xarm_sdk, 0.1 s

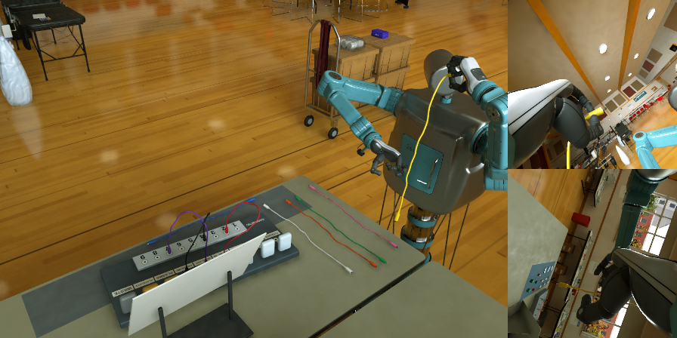R 432 116 426, 65 63 -42, -66 74 10, 29, tips 16 17 107, 16 77 108, 6 43 75. L 371 201 801, -15 -89 -44, 8 43 -90, 1, tips 19 -35 106, 19 -56 108, 6 -46 62. Base. Camera 1486 947 1244, -45 -72 -53, -85 53 0
right.set_servo_cartesian([432.3, 115.9, 426.0, 166.2, 64.2, -150.8])
right.set_gripper_position(253)
right.move_thumb(15.9, 16.5, 106.7)
right.move_index(16.5, 76.9, 108.0)
right.move_middle(6.5, 43.2, 74.5)
left.set_servo_cartesian([371.0, 201.4, 800.7, -115.9, 0.3, 170.2])
left.set_gripper_position(7)
left.move_thumb(18.7, -35.2, 105.9)
left.move_index(18.5, -56.4, 107.7)
left.move_middle(6.5, -45.6, 62.2)
base.move(0.0, 0.0, 0.0)

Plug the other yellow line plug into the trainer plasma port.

right.set_servo_cartesian([431.3, 129.6, 430.6, 177.3, 64.2, -142.0])
right.set_gripper_position(254)
right.move_thumb(15.5, 16.4, 106.6)
right.move_index(16.5, 77.0, 107.9)
right.move_middle(6.5, 43.3, 73.8)
left.set_servo_cartesian([371.1, 201.2, 800.7, -115.9, 0.4, 170.2])
left.set_gripper_position(2)
left.move_thumb(19.4, -48.2, 98.9)
left.move_index(21.4, -43.9, 100.0)
base.move(0.1, -0.1, 0.0)
